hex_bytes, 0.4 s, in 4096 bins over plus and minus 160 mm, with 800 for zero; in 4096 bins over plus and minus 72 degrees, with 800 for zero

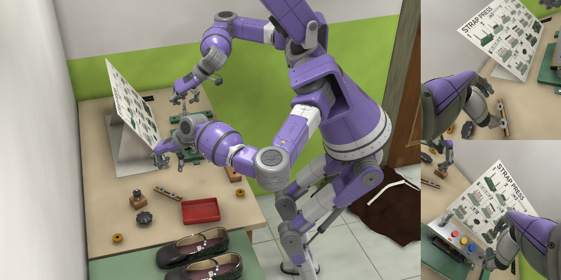R -129 989 1571, -9 97 24, -97 -3 -24, 18, tips 17 24 107, 17 70 107, 6 44 74, -10 40 66. L -167 1041 1275, 1 100 0, 93 0 -37, 53, tips 15 -13 124, 24 -80 125, 6 -81 125, -10 -41 66. Base. Camera 1155, -2 59 80, 100 3 0

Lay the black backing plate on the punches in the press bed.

8027FC80B800800800D058008008008008008008008008008008008007F980294E80080080072F800800800800800800800800800800800800800800800
